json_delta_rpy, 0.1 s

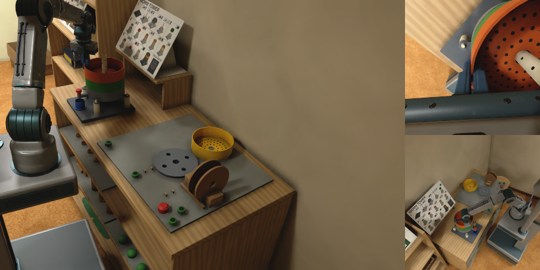R 362 484 199, 1 0 -100, 81 -58 1, 4. Camera 21 -1099 942, 45 69 -57, 87 -48 11

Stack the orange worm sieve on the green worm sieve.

{"arm": {"position": {"x": 0.0, "y": 0.1, "z": 6.7}, "rotation": {"roll": 0.2, "pitch": 0.1, "yaw": 0.0}, "grip": 0.16}}
